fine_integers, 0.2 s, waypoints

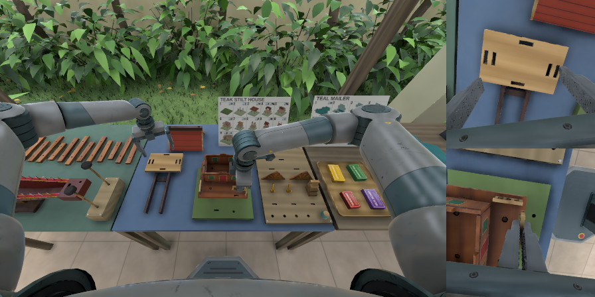R 432 -65 945, -1 0 -100, -100 1 1, 5. L 660 332 901, 0 0 -100, 34 -94 0, 128. Base. Head 0 50. Camera 134 2 1550, 64 0 -77, 0 -100 0
43159,-6467,94480,22091,-22247,-12,525,66017,33199,90078,-30902,-5487,38,12800,0,0,0,-4,8720

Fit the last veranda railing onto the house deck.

43136,-5694,90821,22204,-22168,0,25,66013,33133,90102,-30895,-5483,35,12800,-13,-72,-1,-4,8716
